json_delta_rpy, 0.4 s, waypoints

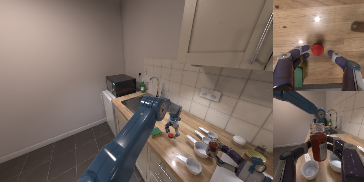R 621 120 184, 9 100 -4, 100 -9 -2, 35, tips 0 -25 145, 12 27 146, -12 27 146. L 659 378 33, 0 0 -100, -11 -99 0, 50, tips 0 34 145, 12 -33 147, -12 -33 147. Camera 132 77 635, 51 77 -38, 83 -56 -2

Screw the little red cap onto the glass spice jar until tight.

{"right": {"position": {"x": 0.0, "y": -0.1, "z": 0.2}, "grip": 0.16, "thumb": {"thumb_x": 0.0, "thumb_y": 24.4, "thumb_z": -10.1}, "index": {"index_x": 0.0, "index_y": -22.9, "index_z": -7.1}, "middle": {"middle_x": 0.0, "middle_y": -19.5, "middle_z": -5.9}}, "left": {"position": {"x": -0.1, "y": 0.3, "z": -17.5}, "rotation": {"roll": 0.0, "pitch": -0.1, "yaw": 0.0}, "grip": 0.27, "thumb": {"thumb_x": 0.0, "thumb_y": -8.2, "thumb_z": 0.0}, "index": {"index_x": 0.0, "index_y": 8.0, "index_z": 0.0}, "middle": {"middle_x": 0.0, "middle_y": 8.0, "middle_z": 0.0}}}
